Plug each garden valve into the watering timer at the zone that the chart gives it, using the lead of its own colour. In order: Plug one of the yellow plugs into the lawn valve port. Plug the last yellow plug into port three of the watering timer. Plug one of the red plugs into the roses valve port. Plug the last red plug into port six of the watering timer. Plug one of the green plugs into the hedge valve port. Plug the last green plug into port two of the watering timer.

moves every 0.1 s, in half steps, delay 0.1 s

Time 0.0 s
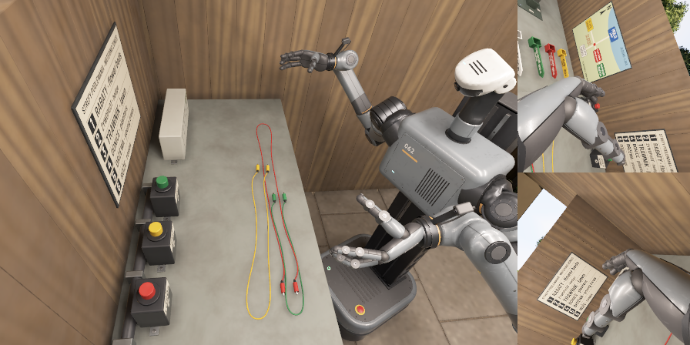C547 R541638513437498423423503563096t517487622i529606624m506607625r482607621e639709508 L552628336412493548546461579096t517513622i529394624m506393625r482393621e667673296

hold
B505500495
B518500484
B534499469
R489504496 L486506496 B544498458
L485506497 B547498456
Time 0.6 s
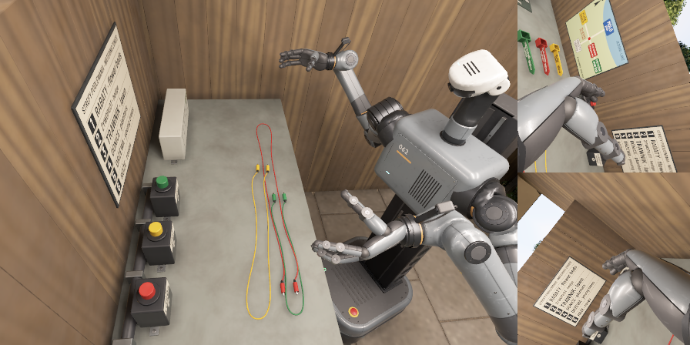C547 R538637516431498428428502569096t517487622i529606624m506607625r482607621e635709503 L534628339417493555553461575096t517513622i529394624m506393625r482393621e645673290

B541499464
B529499477
B513500491
R508496501 L513494500 B509500510
B517500530
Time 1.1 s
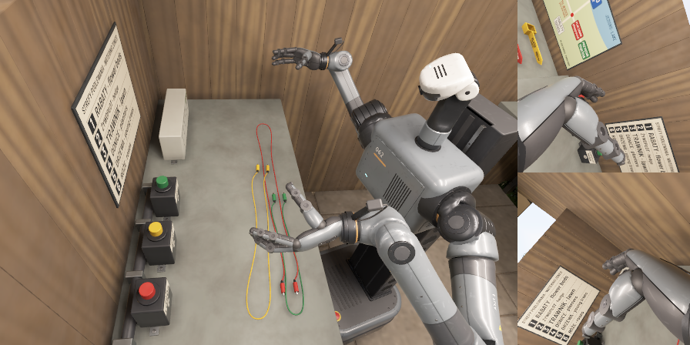C547 R532638518426498433433503574096t517487622i529606623m506607625r482607621e628709498 L515628342421493561558461571096t517513622i529394624m506393625r482393621e622673285

L499502496 B530501548
R483502488 B538502559
L490508490 B541502562
B538502556
B531501545
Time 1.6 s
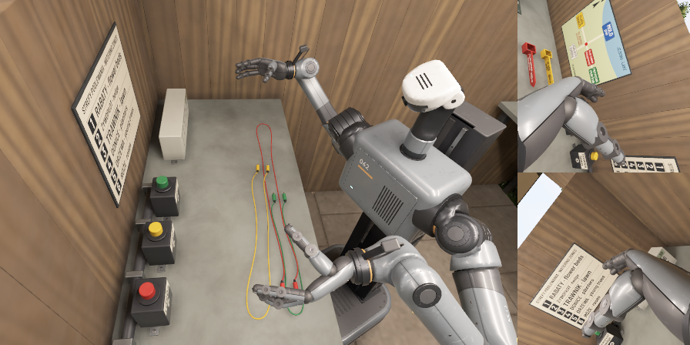C547 R494638485441499419419503559096t517487622i529606623m506607625r482607621e593709487 L515629310410493543542460582096t517513622i529394623m506393625r482393621e632673277

B519501527
R504500507 L502498506 B507500509
R506500511 L501496507
hold
hold
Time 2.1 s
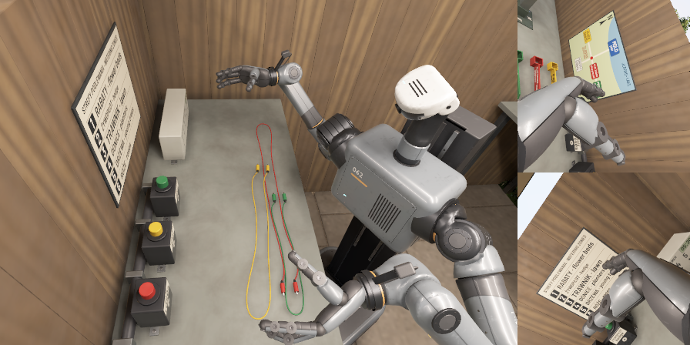C547 R488637478445498417417503555096t517487622i529606623m506607625r482607621e585709483 L516628303408493539538461584096t517513622i529394623m506393625r482393621e634673275

hold
L497502497
R500500500
hold
hold
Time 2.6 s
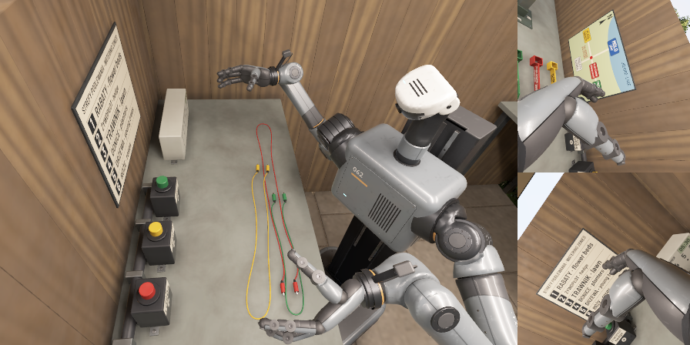C547 R488637478445498417417503555096t517487622i529606623m506607625r482607621e586709483 L516628303408493539538461584096t517513622i529394623m506393625r482393621e634673275

hold
hold
Rm500491501r500497501
Rm500466493r502477499
Ri500499500m500444472r505443481
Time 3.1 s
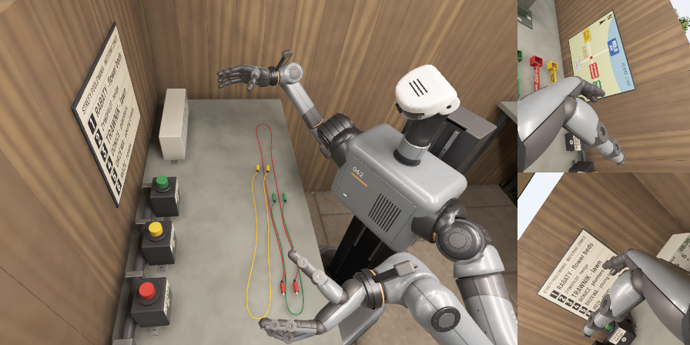C547 R487637477445498417417503555096t517487622i529606623m506596625r483601622e585709483 L516628303408493539538461584096t517513622i529394623m506393625r482393621e634673275

Rm500448457r505439456
Rm500470461r503458450
hold
Rm500497491r500498486
Rm500500494r500500494
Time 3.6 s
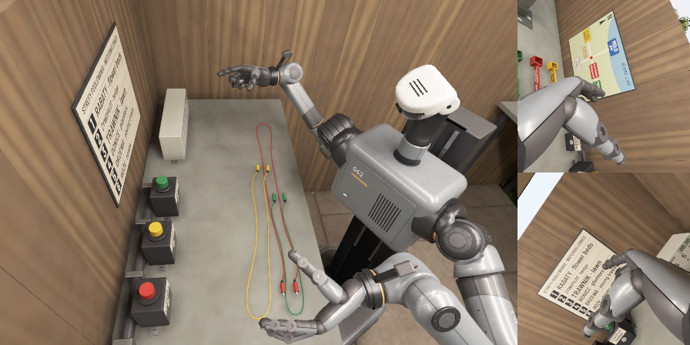C547 R487637477445498417417503555071t517487622i529605624m506544579r487539571e585709483 L516628303408493539538461584096t517513622i529394623m506393625r482393621e634673275

R496500495499498498500t500504501i499491501m500500496r500501496
R485502481489492493500t500509502i499486502
R472504466480484488500t500511502i499484498
R461504452473476483500t500512500i499487492
R455506441469472478500t500511496i499488487
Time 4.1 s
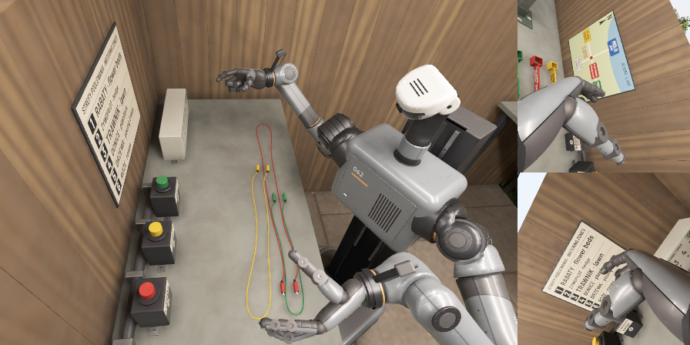C547 R483638472452493413413513547053t517496624i527589624m506544575r487540567e583708485 L516628303408493539538461584096t517513622i529394623m506393625r482393621e634673275

R458506433468470474500t500510492i499489487
R465506428470470470500t500512485i499490491
R469506424471468467500t500511487i499490496
R474508423472468463500t500511491i499490499
R479508421475468463500t500510497i499489500
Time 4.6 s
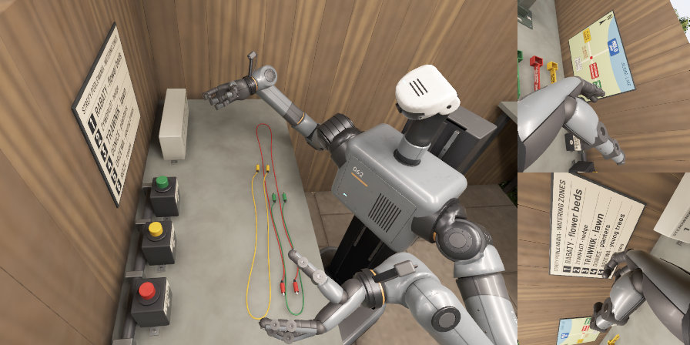C547 R474639453475476406412547511026t517515609i526572609m506544575r487540567e572704491 L516628303408493539538461584096t517513622i529394623m506393625r482393621e634673275

R485510419478468464500t500510499i499495500
R488512416481468461500t500510500i500496500
R490514415485466460500t500508500i500498500
R493518413491464461500t500499499i499494498m500500499r500500499
R492520414500464462500t500494500i500499500m500500499r500499500
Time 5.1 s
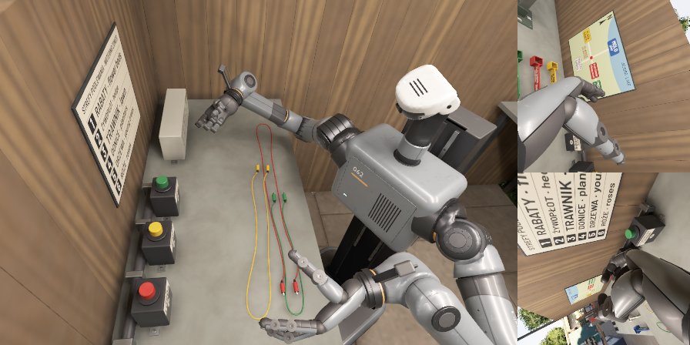C547 R471642427496464407442577473008t517529608i525562609m506544575r487540567e555697495 L516628303408493538538461584096t517513622i529394623m506393625r482393621e634673275

R490524415507462461500t500500499m500501500r500499500
R488526416512464461500t500503500m500500501r500500501
R488528422522468464500t500504500
R485528427530470467500t500502499i500497498r500501500e419414502
R484526436538476471500t501512495i499488493m500500497r500500498
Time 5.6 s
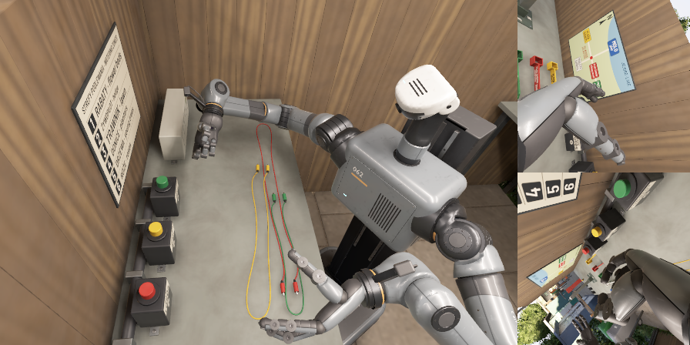C547 R468649407515474405479594471008t517528608i525562609m506544575r487540567e537685497 L516628303408493538538461584096t517513622i529394623m506393625r482393621e634673275

R484524446542482473500t500502500i500501500m500500499r500500499
R485522456548490476500
R488520466549496481500r500500501
R492516481543502486500m500500501
R495512488535506489500
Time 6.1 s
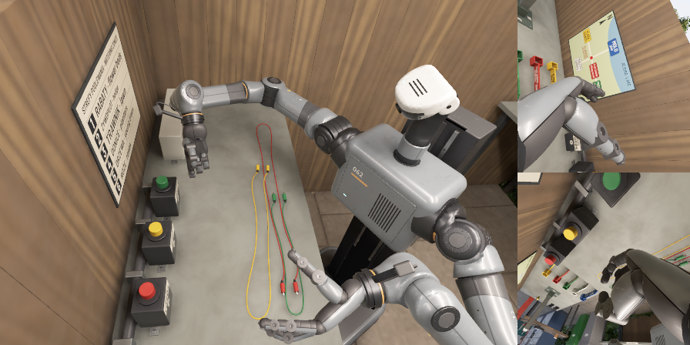C547 R464657393524513404505599515006t517531607i525563609m506544574r487540567e518650491 L516628303408493538538461584096t517513622i529394623m506393625r482393621e634673275

R498512491535508489500
R497512497539512491500e480454472
R499514498544516490500
R506518501546522490500
R509518505546526490500
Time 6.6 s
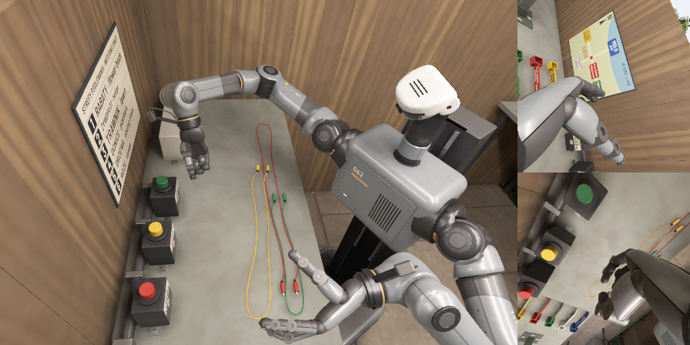C547 R464663393514547413519585549006t517531607i525563609m506544575r487540567e511641484 L516628303408493538538461584096t517513622i529394623m506393625r482393621e634673275

R514518514545528492500
R519520520543532493500
R523522525543536493500
R525524531542538494500
R528526537537540495500
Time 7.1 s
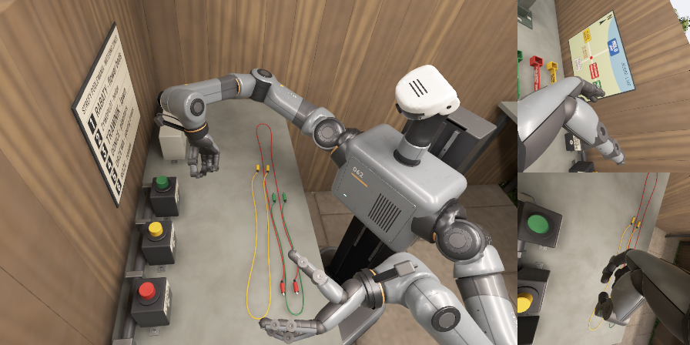C547 R468669399496576435541561568006t517531607i525563609m506544575r487540567e508641480 L516628303408493539538461584096t517513622i529394623m506393625r482393621e634673275

R533528543536542496500
R536532548535542495500
R539536551532544495500
R543540555530546496500
R545542559529548497500
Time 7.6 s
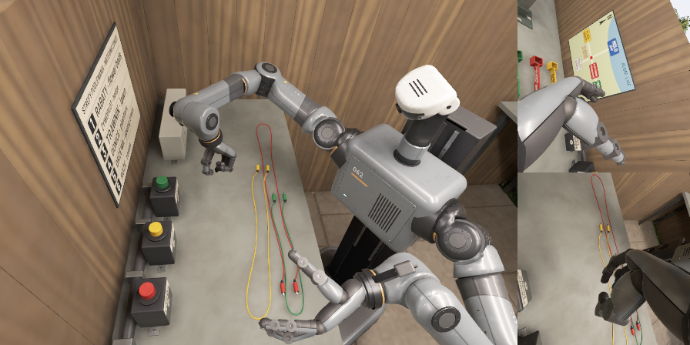C547 R478680414478593472573535559006t517531607i525563609m506544575r487540567e513636484 L516628303408493539538461584096t517513622i529394623m506393625r482393621e634673275

R548546562527548496500
R549550563526548494500
R550554565523550494500
R554556567521550494500
R559560568521550494500
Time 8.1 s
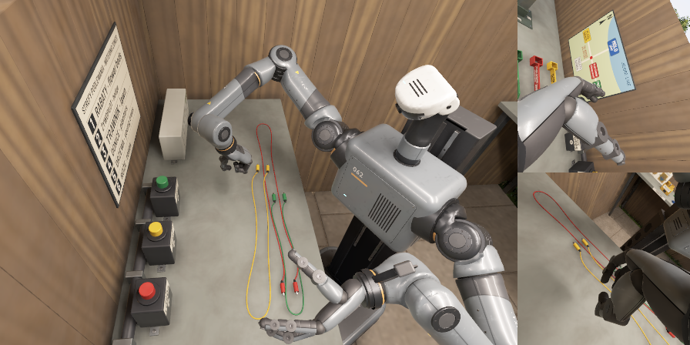C547 R492695433477597506595521525006t517531607i525563609m506544575r487540567e526622488 L516628303408493539538461584096t517513622i529394623m506393625r482393621e634673275

R561564569519550492500
R564566566518550490500
R566566565517550489500
R561558556514544489500
R555550545511536488500
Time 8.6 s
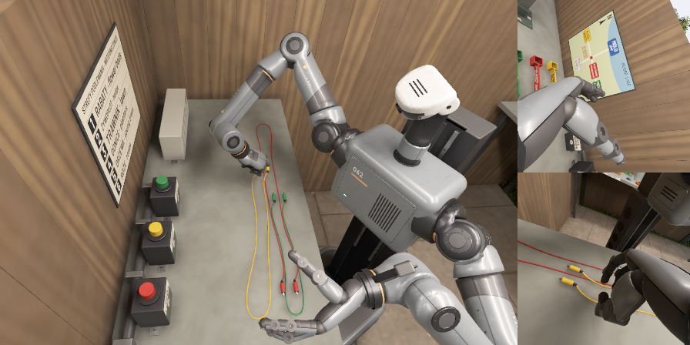C547 R508711450492596528598512485006t517531607i525563609m506544575r487540567e534613487 L516628303408493539538461584096t517513622i529394623m506393625r482393621e634673275

R545540533508528491500
R534530526508522494500
R519516513505512496500
hold
R500500500
